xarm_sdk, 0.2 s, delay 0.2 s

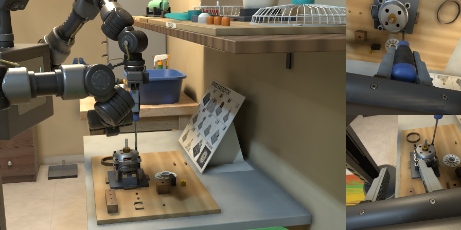R 459 -242 239, -34 81 -47, 90 42 7, 52. L 488 -12 248, 0 0 -100, -26 97 0, 29. Base. Camera 822 -1457 558, -14 96 -22, 99 14 -1
right.set_servo_cartesian([459.2, -242.2, 239.5, 171.0, -61.7, 123.2])
right.set_gripper_position(402)
left.set_servo_cartesian([488.0, -11.8, 248.4, 179.9, 0.1, -164.8])
left.set_gripper_position(223)
base.move(0.0, 0.0, 0.0)

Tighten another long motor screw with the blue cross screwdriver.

right.set_servo_cartesian([459.3, -242.4, 239.5, 171.0, -61.7, 123.2])
left.set_servo_cartesian([487.8, -12.8, 251.9, 180.2, 0.0, -115.6])
left.set_gripper_position(4)
base.move(0.1, 0.0, 0.0)
